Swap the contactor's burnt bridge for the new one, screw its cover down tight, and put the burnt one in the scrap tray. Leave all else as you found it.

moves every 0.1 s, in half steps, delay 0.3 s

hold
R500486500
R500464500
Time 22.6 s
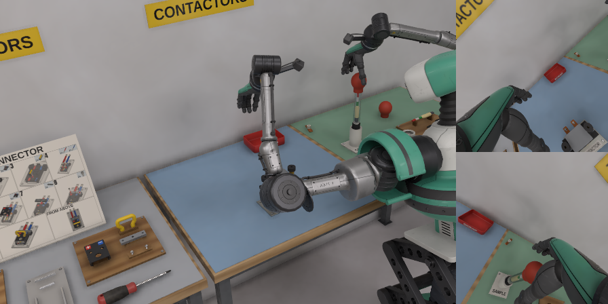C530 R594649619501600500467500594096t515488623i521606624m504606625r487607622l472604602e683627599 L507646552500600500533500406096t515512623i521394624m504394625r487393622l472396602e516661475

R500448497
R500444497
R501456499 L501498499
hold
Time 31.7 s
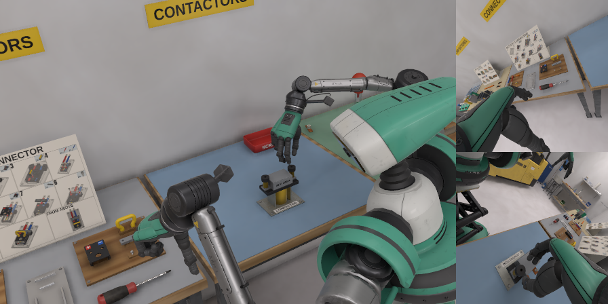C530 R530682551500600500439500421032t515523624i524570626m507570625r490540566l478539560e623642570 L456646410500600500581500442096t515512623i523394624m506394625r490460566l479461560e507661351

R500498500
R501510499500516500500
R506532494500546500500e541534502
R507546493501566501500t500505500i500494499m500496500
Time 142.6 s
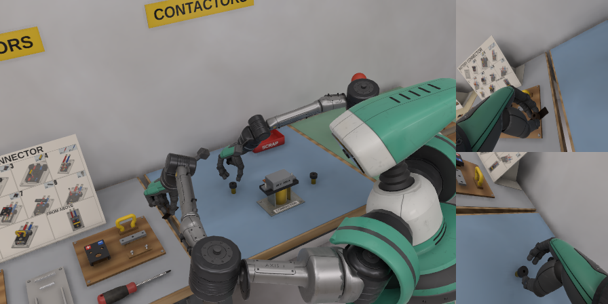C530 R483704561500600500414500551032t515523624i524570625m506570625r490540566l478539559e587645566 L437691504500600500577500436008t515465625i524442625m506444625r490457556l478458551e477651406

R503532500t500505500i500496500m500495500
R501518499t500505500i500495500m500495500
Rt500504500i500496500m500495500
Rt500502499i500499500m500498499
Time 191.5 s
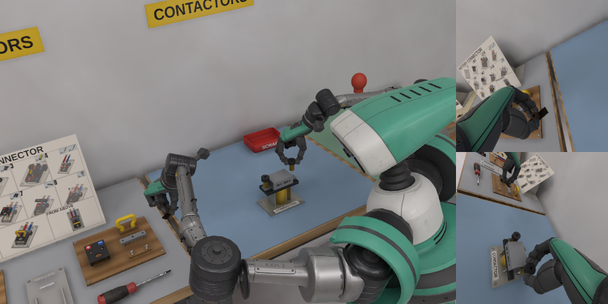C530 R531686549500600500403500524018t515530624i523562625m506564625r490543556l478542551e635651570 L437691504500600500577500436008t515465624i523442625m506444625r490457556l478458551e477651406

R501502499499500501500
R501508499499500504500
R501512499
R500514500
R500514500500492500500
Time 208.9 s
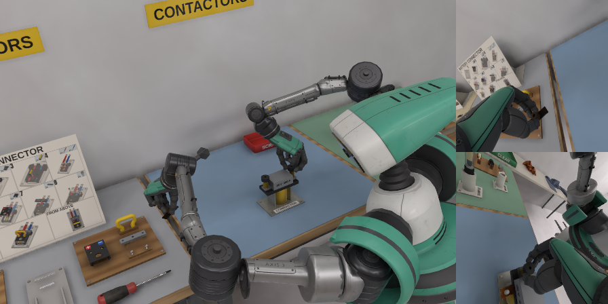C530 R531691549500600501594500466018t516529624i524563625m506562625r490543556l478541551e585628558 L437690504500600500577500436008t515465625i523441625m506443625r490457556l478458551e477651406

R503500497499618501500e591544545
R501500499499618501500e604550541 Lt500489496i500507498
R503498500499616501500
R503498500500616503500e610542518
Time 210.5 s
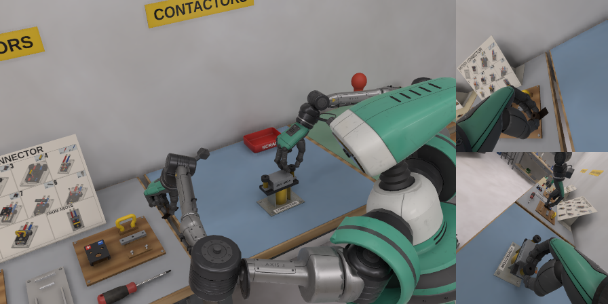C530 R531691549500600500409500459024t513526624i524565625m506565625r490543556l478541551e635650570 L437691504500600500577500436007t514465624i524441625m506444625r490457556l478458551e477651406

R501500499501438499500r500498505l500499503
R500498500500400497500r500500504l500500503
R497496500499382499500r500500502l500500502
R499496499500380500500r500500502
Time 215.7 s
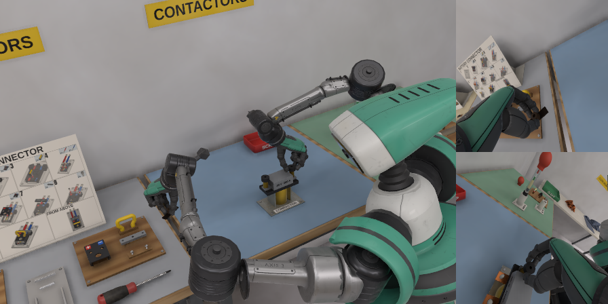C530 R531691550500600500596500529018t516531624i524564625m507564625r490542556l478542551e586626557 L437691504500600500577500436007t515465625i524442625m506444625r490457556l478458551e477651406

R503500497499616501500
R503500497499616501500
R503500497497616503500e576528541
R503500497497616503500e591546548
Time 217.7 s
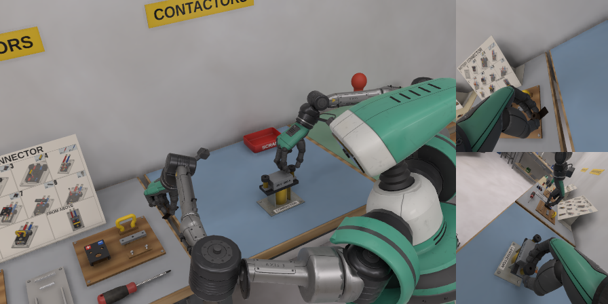C530 R531692549500600500409500459028t514525624i524567625m507568625r490542556l478542551e635649570 L437691504500600500577500436007t515465625i524442625m506444625r490457556l478458551e477651406

R500498500500408500500l500500503
R500498500500388500500r500500502l500500502
R499498499500384500500r500500502
R499496499500384500500
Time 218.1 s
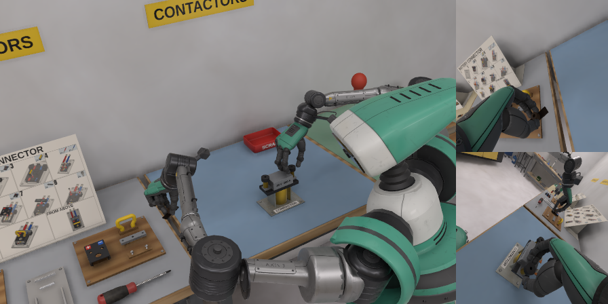C530 R531691549500600500420500440032t515523624i524570625m507570625r490541563l479540557e633649570 L437691504500600500577500436007t515465625i524442625m506444625r490457556l478458551e477651406

R499498499500384500500l500499501
R500500497501384499500t500501500
R500500497501384499500e400488483
R500500500501384499500l501500501
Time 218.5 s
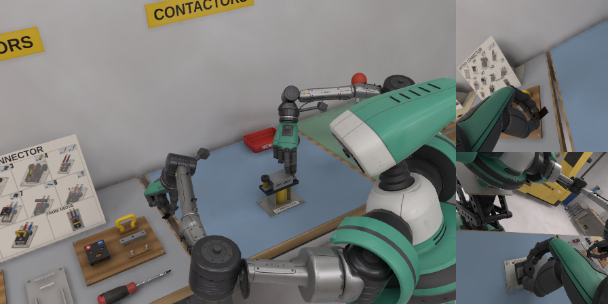C530 R531691549500600500477500403033t515523624i524571625m507570625r490541565l478540558e615647572 L437691504500600500577500436007t515465625i524442625m506444625r490457556l478458551e477651406

R500500500503384500500e423480472
R500502500503384500500e435454462
R500500500503384500500e448424450
R500498500504384499500e465420447
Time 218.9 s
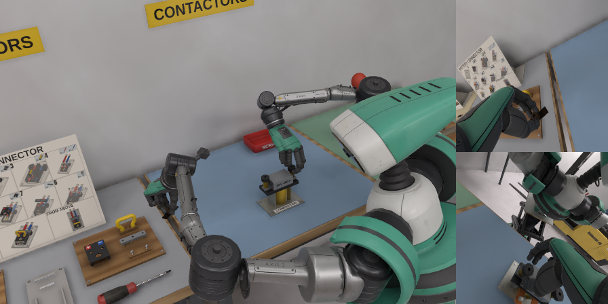C530 R531691549500600499562499421032t515523624i524571625m507570625r490541566l479539560e596645569 L437691504500600500577500436007t515465625i524442625m506444625r490457556l478458551e477651406

R503498500504384499500e484440460
R503498500503384500500e499448467
R501498501500384500500e516456479
R501498501501384499500
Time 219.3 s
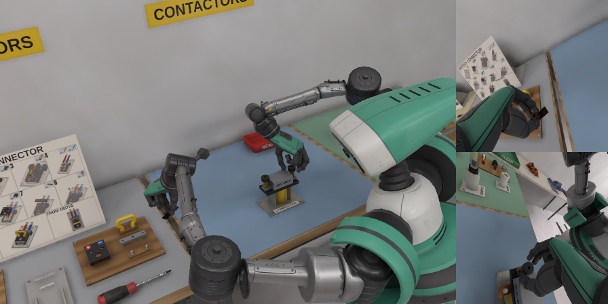C530 R531691549500600499598500480032t515524624i524571625m507570625r490541566l479539560e586633561 L437691504500600500577500436007t515465625i524442625m506444625r490457556l478458551e477651406

R500498500501384499500
R500498500501384501500e555494516
R500500500500386500500
R501498499500386500500
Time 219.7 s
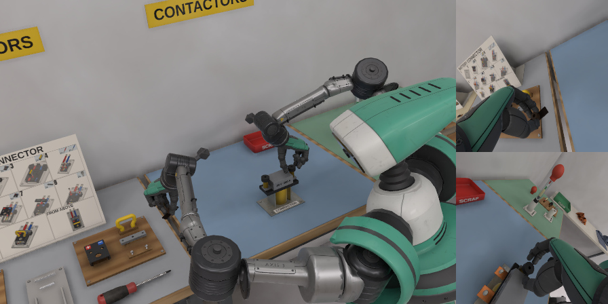C530 R531691549500600500583500556032t515524624i524571625m507570625r490541566l479539560e588625557 L437691504500600500577500436007t515465625i524442625m506444625r490457556l478458551e477651406

R503500500500386500500t500504500i499497500m500496500
R501502501501384501500t500505500i499491500m500495500e603560545
R501502501503398500500t500505500i500496500
R501500501503438500500t500504500i500496500m499500500
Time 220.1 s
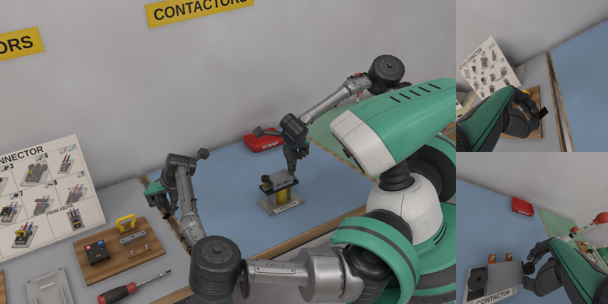C530 R531691549500600499508501600032t515524624i524571625m507570625r490541566l479539560e600626561 L437691504500600500577500436007t515465625i524442625m506444625r490457556l478458551e477651406

Rt500501500i500501500m500501500
Rt501506498i499496499m500497499l500500499
Rt501515495i499492497m500492497r500500497l500500497
Rt502523492i499488497m499488496
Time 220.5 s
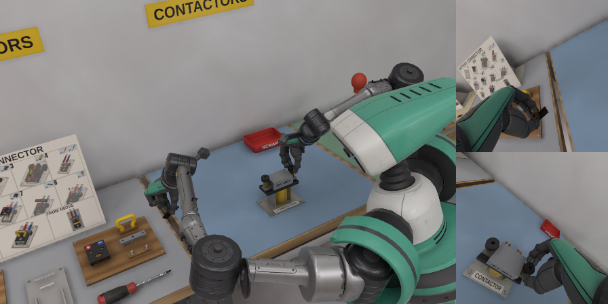C530 R531691549500600501452500588022t515528625i524565625m506566625r490541566l479539560e617636568 L437691505500600500577500436007t515465625i524442625m506444625r490457556l478458551e477651406

R501500501499530501500r500500497l501500497
R500500500497572500500i498490497r500500497l501501498
R500500500499602499500t502522492l501501498
R500500497499610499500r500500497l500500498
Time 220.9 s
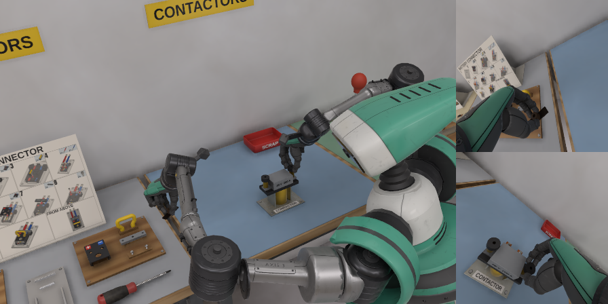C530 R531692549500600500453500588018t515530624i524563625m506564625r490541563l479539557e618636568 L437691504500600500577500436007t515465625i524442625m506444625r490457556l478458551e477651406

R501500499500610500500l500500498e411468463
R501502499500610500500i498489497r500501497l500500498e424466459
R501500499500610500500
R503500497499610499500l500501498e448482467
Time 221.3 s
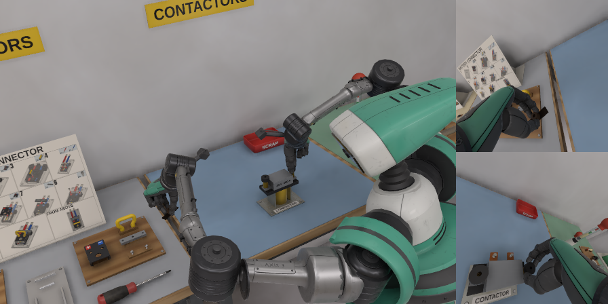C530 R531692549500600500519500598018t515531624i524564625m505564625r490541560l479540554e602631565 L437691504500600500577500436007t515465625i524442625m506444625r490457556l478458551e477651406

R503502497497610500500t501521493i499488496r499501498
R503500497499610501500e472498485
R503502497499610501500
R503500497499610501500
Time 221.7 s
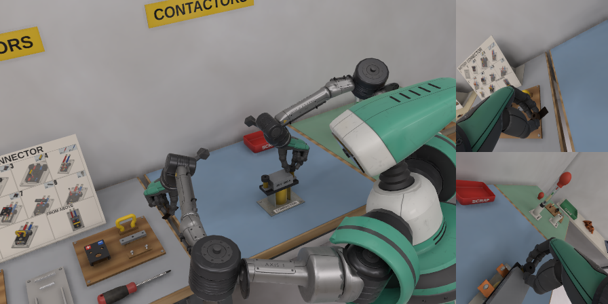C530 R531691550501600500581499558017t516531624i523564625m505563625r490541557l479541552e589626558 L437691505500600500577500436007t515465625i524442625m506444625r490457556l478458551e477651406

R503500497499610501500
R503500497499612501500 Lt501487496i498506498m500504498
R503500497499612501500t499522492m500492497r500501499l500501499
R503500497499610501500e556522535
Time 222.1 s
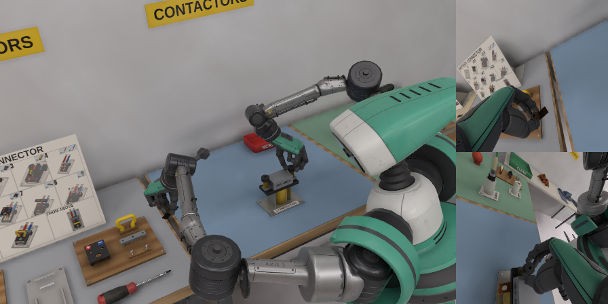C530 R531691550500600501600500495017t516530624i525563625m505562624r490542556l478541551e584627556 L437691505500600500577500436007t515465625i524442625m506444625r490457556l478458551e477651406

R503500497499610501500e572532542
R503500497499612504500e589540545
R503500497499612504500e598544541
R501500496500612503500e606548534
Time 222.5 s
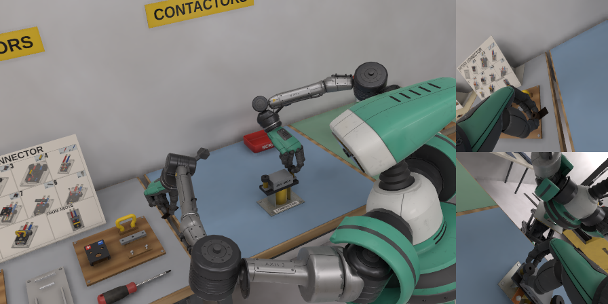C530 R531692550501600501562500422017t515530624i524562625m506562624r490543555l478542551e591630561 L437691505500600500577500436006t514464624i523441625m506445625r490457556l478458551e477651406

R500500497500612503500t504524492i498492498
R499498499500610503500e604540513
R499498499499580504500t508523492i498492497
R499498499499540504500
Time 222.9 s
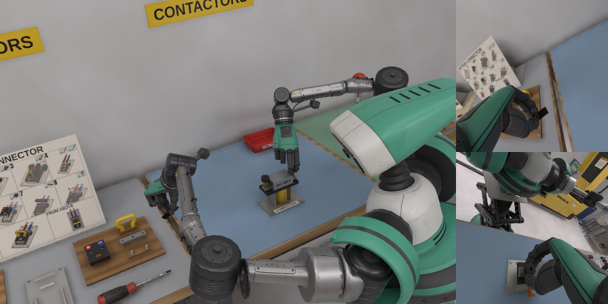C530 R531692550502600501490501400017t511530624i524561624m506563625r490543555l478542550e608638569 L437691505500600500577500436006t514464624i523441625m506445624r490457556l478458551e477651406

Rt510523492m500490496
Lt503489496i499508497m500502499
Rt511523492i497492497
R499498499501510501500
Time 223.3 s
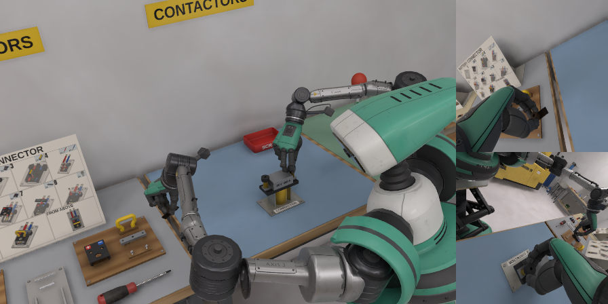C530 R531692549501600499447500415016t509531623i524560624m506563625r490543555l478542550e623644571 L437691504500600500577500436006t514464624i523441625m506445624r490457556l478458551e477651406

R499498499501538501500e531520500
R499498499501554501500
R500498500500542503500
Rt510523492
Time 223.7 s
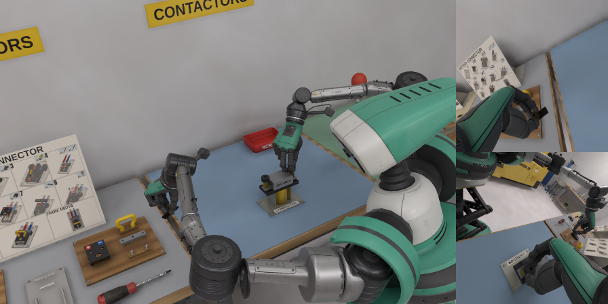C530 R531692549501600500443500418017t511530624i523561625m506563625r490543555l478542550e624644571 L437691504500600500577500436006t515464624i524441625m506445624r490457556l478458551e477651406

hold
hold
R497498500501532499500
R497498500500558500500t511523492m499490495e531522498
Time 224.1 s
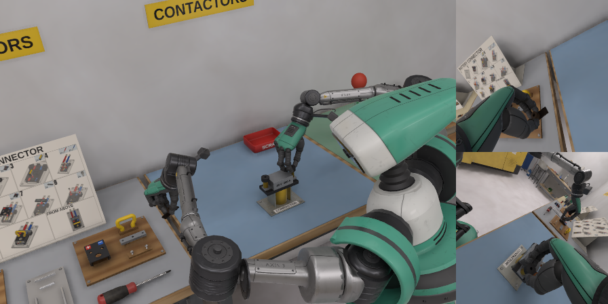C530 R531692549500600499426500433017t512530624i523561625m506564625r490543555l478542550e630647570 L437691504500600500577500436006t515464624i524441625m506445624r490457556l478458551e477651406

R500498500501550501500
hold
R497498503
Rt503521492m500488495
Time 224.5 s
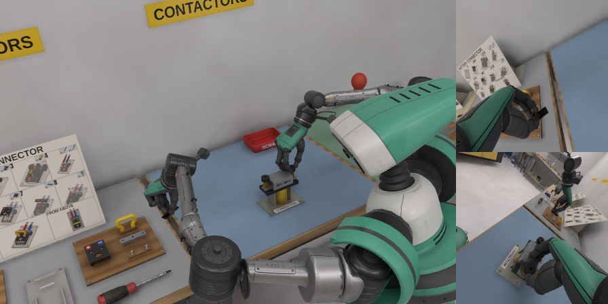C530 R531692549500600499412500452018t512530624i523561625m506564625r490543555l478542550e633649570 L437691504500600500577500436006t515464624i524441625m506445624r490457556l478458551e477651406

hold
Rt497508498i500497499m500494498
Rt495497501i500501500m500501500
Rt495496501i500502500
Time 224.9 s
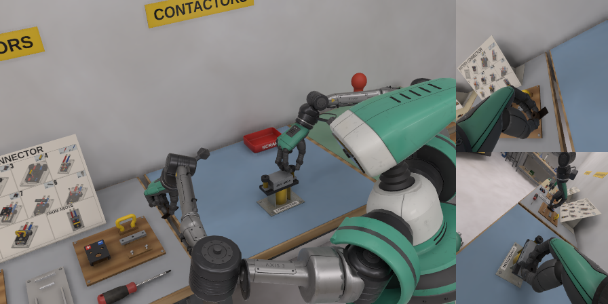C530 R531692548501600500411500455013t523534623i523560624m505564625r490543555l478542550e634650570 L437691504500600500577500436006t515464624i524441625m506445624r490457556l478458551e477651406

Rt496496500i500502500m500502500
Rt497497500i500502500m500502500
Rt498498500i500503500m500503500
Rt497495500i500506500m500504500r500499504l500498503
Rt496495500i500507501l500499503 Li498509497m500501500
